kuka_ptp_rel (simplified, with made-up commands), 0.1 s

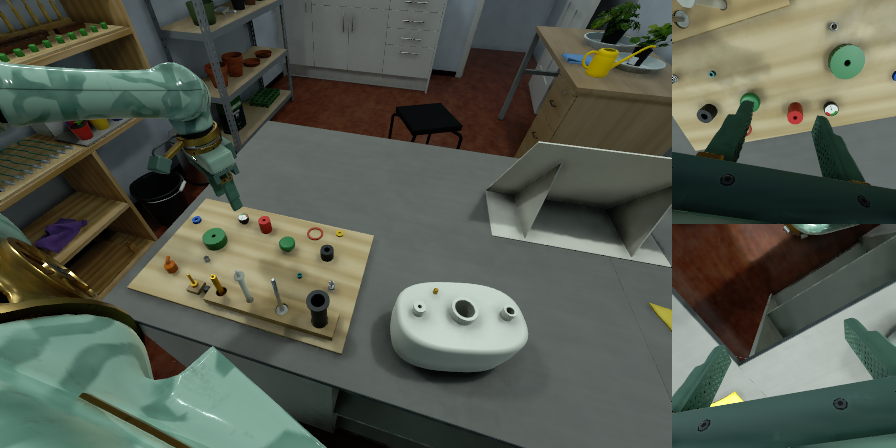R joints 86 78 -88 143 -132 104 -147, 305 -290 189, 0 0 -100, 0 100 0, 110. L joints 15 98 -20 110 122 -86 32, 375 483 201, 3 -7 -100, 17 98 -6, 57. Torso joints 314. Base. Head 35 47. Camera 140 46 599, 56 39 -74, 57 -82 0

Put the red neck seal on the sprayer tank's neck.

R: PTP_REL {A1 0.11, A2 0.01, A3 -0.18, A4 -0.13, A5 0.06, A6 -0.12, A7 -0.07}
L: PTP_REL {A1 1.61, A2 -4.60, A3 -0.12, A4 -1.28, A5 -0.94, A6 -3.91, A7 1.59}
